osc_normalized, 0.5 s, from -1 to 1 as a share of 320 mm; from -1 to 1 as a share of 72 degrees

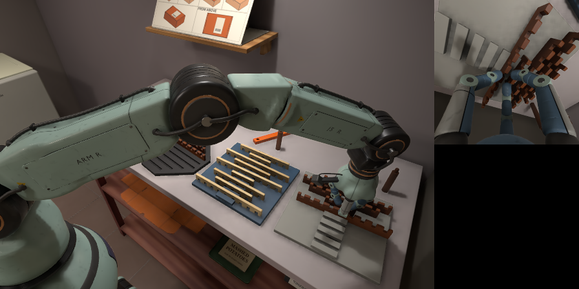R 506 -474 907, 12 2 -99, 99 8 12, 18, tips 0 -17 146, 15 8 146, -14 8 146. Camera -14 -470 1455, 61 48 -63, 60 -80 -3

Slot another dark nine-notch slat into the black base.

[0.002, 0.001, -0.027, 0.000, 0.000, 0.000, 0.93, 0.000, 0.014, 0.000, -0.019, -0.010, 0.000, 0.019, -0.008, 0.001]
